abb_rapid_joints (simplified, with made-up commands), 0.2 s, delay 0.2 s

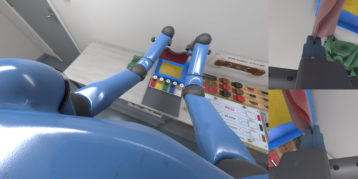R joints -5 53 63 -3 -81 -86, 818 -166 1050, 57 0 -82, 82 0 57, 3. L joints -16 58 53 -10 -77 -74, 818 36 1051, 57 0 -82, -82 0 -57, 3. Torso joints 657. Base. Camera 91 21 1564, 44 17 -88, 36 -93 0
T_ROB_R: MoveAbsJ [-4.7,52.6,63.1,-2.6,-81.2,-86.0], v10, fine, tool0;
T_ROB_R: g_MoveTo 2.7;
T_ROB_L: MoveAbsJ [-16.3,57.6,53.0,-9.6,-77.2,-74.1], v10, fine, tool0;
T_ROB_L: g_MoveTo 2.6;
Set_torso [657.4];
Set_base [0.0,0.0,0.0];

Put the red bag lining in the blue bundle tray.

T_ROB_R: MoveAbsJ [-5.0,52.7,63.1,-2.9,-81.4,-85.8], v50, fine, tool0;
T_ROB_R: g_MoveTo 0.0;
T_ROB_L: MoveAbsJ [-16.1,57.4,53.4,-9.3,-77.4,-74.3], v50, fine, tool0;
T_ROB_L: g_MoveTo 0.1;
Set_base [1.0,-28.9,0.0];
